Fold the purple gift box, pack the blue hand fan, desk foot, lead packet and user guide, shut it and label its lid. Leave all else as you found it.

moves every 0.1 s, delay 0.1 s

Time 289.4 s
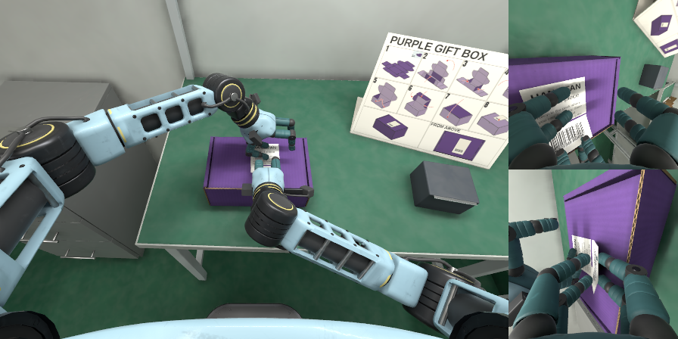C558 R505631328501562579499579438009t519488630i519513633m481513632r481491631e573615257 L513631346557582501582443497059t519538620i519463620m481463620r481538620e424576296 E500557

Rt500492501i500493498r500496501 Lm500494501
Rt500492501i500493498r500495501 Li500494501
R500499499t500492501i500494498r500495501
Rt500493500
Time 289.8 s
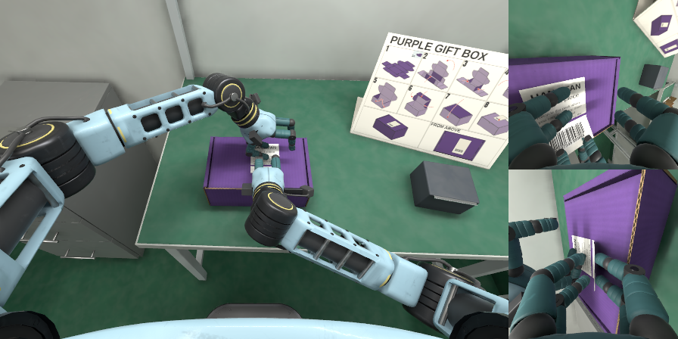C558 R505632328501562579499579438014t519478631i519508632m481510631r481487631e573615257 L513631346557582501582443497059t519538620i519463620m481463620r481538620e424576296 E500557

Ri500499499r500496500 Li500494501m500494501
Ri500501499r500496500
Ri500503500r500496500 Li500493501
Ri500503500r500495500 Lm500493501
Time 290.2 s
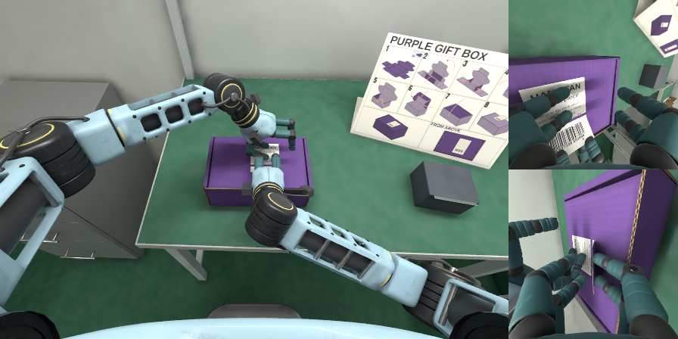C558 R505631328501562579499579438020t519471631i519508631m481510631r481482632e573615257 L513631346557582501582443497059t519538620i519463620m481463620r481538620e424576296 E500557

R500499497i500503500r500495500
R500500495i500501500r500495500e497503492
R500499491i500499500r500495500e496505487
R500498487i500497500m500499500r500495500e496506484 Li500493501
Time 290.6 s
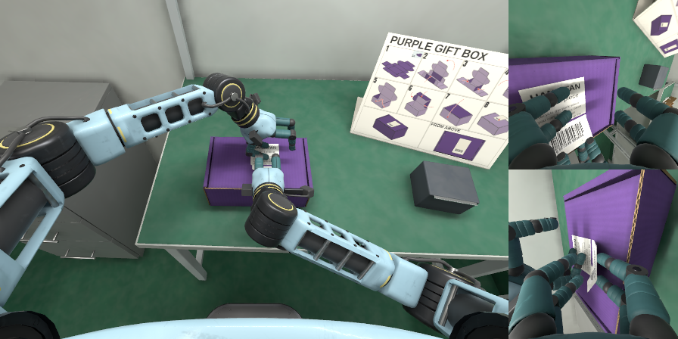C558 R505631327501562579499579438025t519471631i519512632m481510631r481477632e573615256 L513631346557582501582443497059t519538620i519463620m481462620r481538620e424576296 E500557

R499496483i500497500m500496499r500495500
R500494479r500496500
R501489474e500504483
R505485472m500497498e501505477
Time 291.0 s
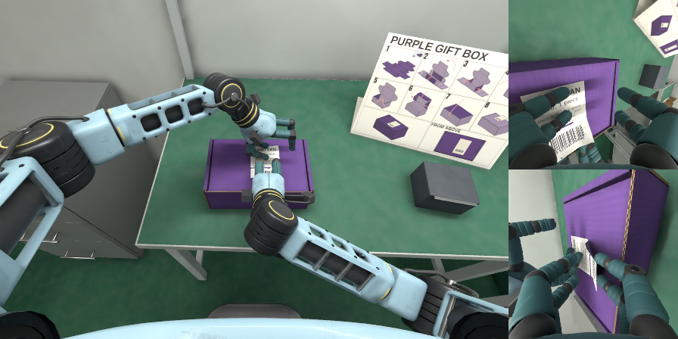C558 R505631323502561579499579439022t519471631i519509632m481512633r481471632e572617251 L513631345557582501582443498060t519538620i519462620m481462620r481538620e424576296 E500557

R511477472m500498499e505504478 Li500493501m500493501
R516474475m500498499e507503479 Li500493501
R515480484t500499500m500498499r500499500e506501485
R509490493t500498500i500501500m500499499 Lm500493501
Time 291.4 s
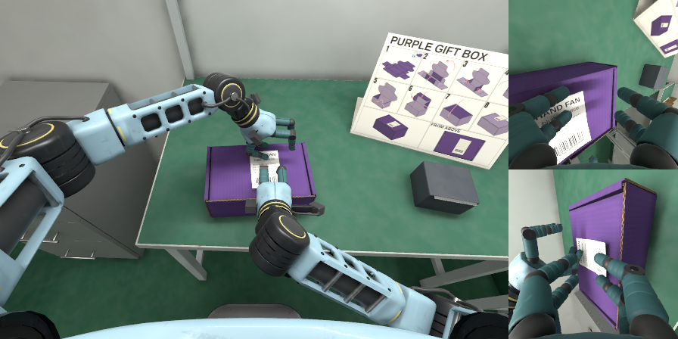C558 R508625315501562579499579438022t519471631i519509632m481511633r481470632e573618245 L513631346557582501582443497060t519538620i519462620m481462620r481538620e424576297 E500557

Rr500499499
Ri500501499m500499499
Rt500499500
R500500500
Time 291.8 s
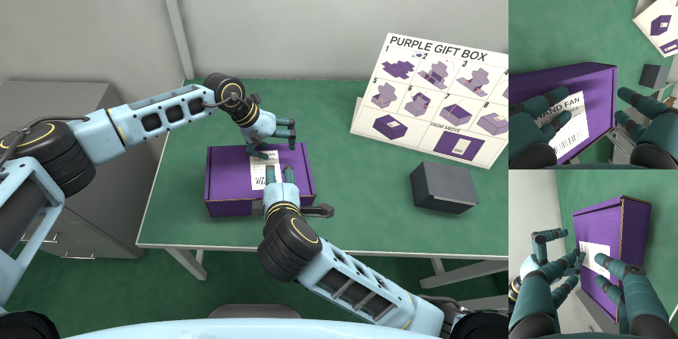C558 R510623314501562579499579438024t519469631i519510631m481509631r481469631e574619243 L513631346557582501582443497061t519538620i519461620m481462620r481538620e424576297 E500557

hold
Lm500494502
R501500501 Li500495502
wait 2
Li500495501
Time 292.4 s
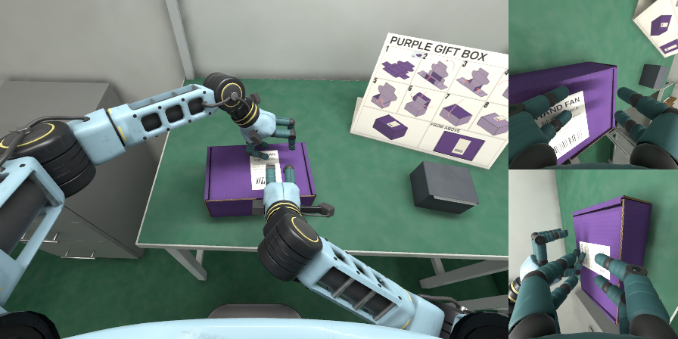C558 R510623314501562579499579438025t519469631i519510631m481509631r481469631e574619243 L513631346557582501582443497060t519538620i519462620m481462620r481538620e424576297 E500557

R500500500
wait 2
R516495502500508500500t500505500i500513500m500514500r500505500e495503489 L500503493500496499500m500493501
R532491504500516500500e488505478 L500503488500492499500
R546488507500522500500t500505500i500511500r500505500e480507471 L500503480
R550488507500524500500t500504500r500505500e476506472 L500503475499495499500
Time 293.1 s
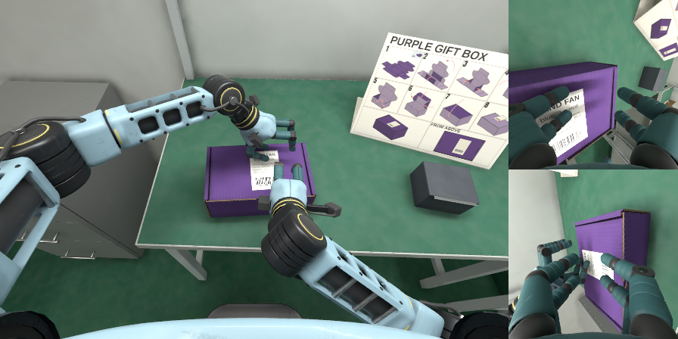C558 R516621315509562578493579439030t519473631i519520631m481520631r481473631e573619240 L513631344556582505582443501060t519538620i519462621m481462620r481538620e422576296 E500557

R550489509500525500500t500503499i500497499m500497499r500504499e475505480 L501503471i500495500
R550491511501526499500t500502500i500501500m500501500r500503500e473503487 L502503469
R551492513501526499500e472502494 L502504468
R551493513500526499500e469502498 L502504468i500496500
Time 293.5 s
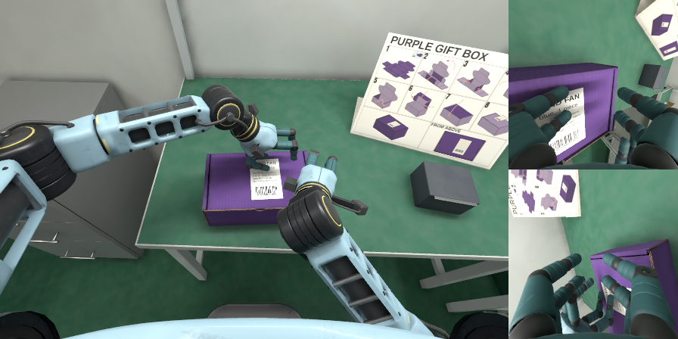C558 R533618319530562573476579443029t519477631i519521631m481521631r481477631e565621232 L513631336557582506582443503061t519538620i519461620m481462620r481538620e418576294 E500557

R549493513500525499500e473501505 L501504470
R544494511500522499500e480501512 L502504473m500494501
R531496508500516499500e490500512 L502504479i500497500
Re496500508 L501502484
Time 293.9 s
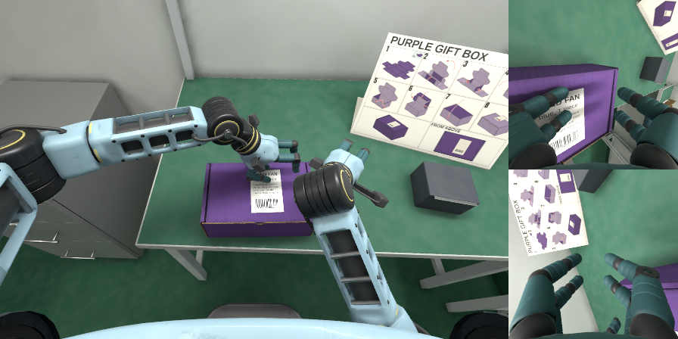C558 R549616323548562562462578451030t519477631i519523631m481523631r481477631e557621232 L514631328557582506582443503061t519538620i519461620m481462620r481538620e414576293 E500557

L499495490
L496485493
L486474497
L474467499i500501500m500500499
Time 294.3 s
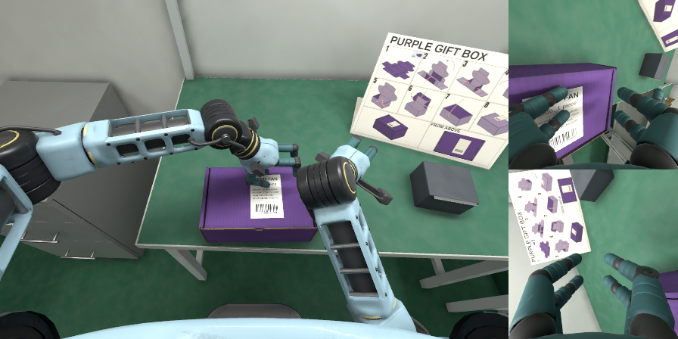C558 R552615324552562559460579453030t519477631i519523631m481523631r481477631e555621234 L513629325557582505582443504062t519538620i519460620m481458621r481538620e412575292 E500557

R500499499 L459467500m500503499
L448470500i500502500m500504499
L441473500
L439474500
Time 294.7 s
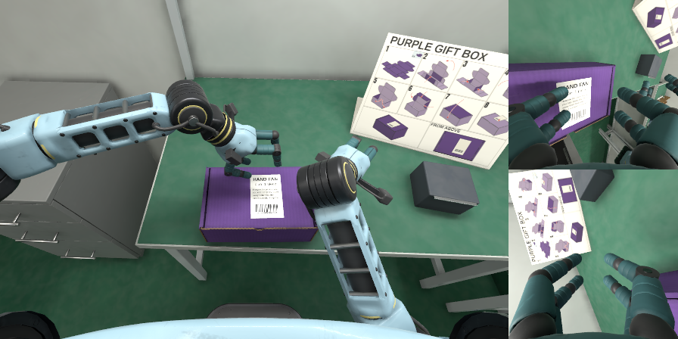C558 R552615324552562559460579453030t519477631i519523631m481523631r481477631e555621234 L500618326557582506582443504061t519538620i519461620m481461620r481538620e402570289 E500557

L443476500e463482472
L451479500
L468487500
hold
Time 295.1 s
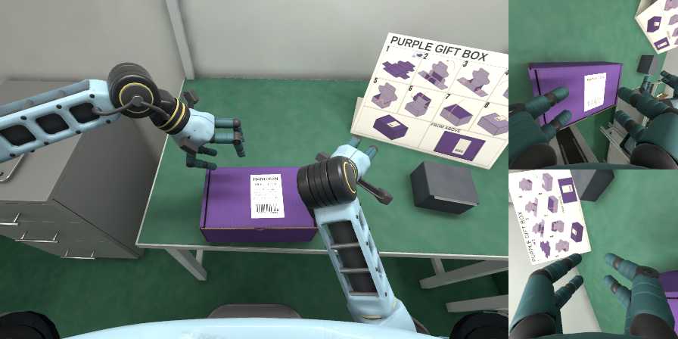C558 R552615324552562559460579453030t519477631i519523631m481523631r481477631e556621234 L482610326557582506582442504060t519538620i519462620m481462620r481538620e389565279 E500557

hold
L500499499
hold
hold
